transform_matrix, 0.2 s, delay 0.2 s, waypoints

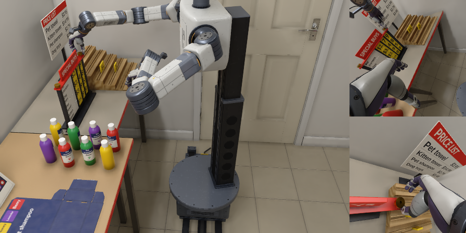R 662 -372 1054, 0 0 -100, 75 -66 0, 47, tips 12 16 124, 23 78 125, 6 77 125, -9 41 65, -21 38 55. L 344 -10 1000, 1 0 -100, -62 78 0, 96, tips 15 12 123, 21 -106 124, 4 -106 125, -13 -107 122, -28 -104 102. Base. Camera 379 1358 1855, -12 -78 -61, -99 16 -2
right matrix: 0.661 0.750 0.002 0.662 0.750 -0.661 -0.004 -0.372 -0.002 0.004 -1.000 1.054; gripper: 0.047; thumb: 0.012 0.016 0.124; index: 0.023 0.078 0.125; middle: 0.006 0.077 0.125; ring: -0.009 0.041 0.065; little: -0.021 0.038 0.055
left matrix: -0.783 -0.622 0.006 0.344 -0.622 0.783 0.000 -0.010 -0.004 -0.003 -1.000 1.000; gripper: 0.096; thumb: 0.015 0.012 0.123; index: 0.021 -0.106 0.124; middle: 0.004 -0.106 0.125; ring: -0.013 -0.107 0.122; little: -0.028 -0.104 0.102
base: 0.000 0.000 0.000

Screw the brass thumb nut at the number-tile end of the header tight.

right matrix: 0.633 0.774 0.002 0.671 0.774 -0.633 0.000 -0.353 0.001 0.002 -1.000 1.054; gripper: 0.035; thumb: 0.015 0.016 0.124; index: 0.024 0.079 0.125; middle: 0.007 0.078 0.125; little: -0.021 0.038 0.054
left matrix: -0.783 -0.622 0.005 0.344 -0.622 0.783 -0.001 -0.010 -0.004 -0.004 -1.000 0.999
